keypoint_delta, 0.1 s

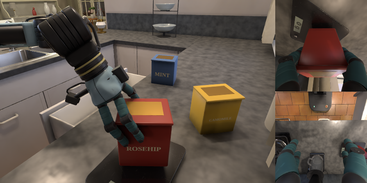R -322 87 160, 0 100 0, 52 0 85, 112, tips 19 -66 131, 19 66 131, -19 66 131, -19 -66 131. L -16 240 318, 50 87 -2, 4 0 100, 86, tips 19 55 133, 19 -48 133, -19 -56 131, -19 55 133. Camera 1283, -1 46 89, 100 2 0

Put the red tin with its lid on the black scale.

R500500500500500501500500501 L500503500500500484502500514t499486502i500523500m500535501r500470502
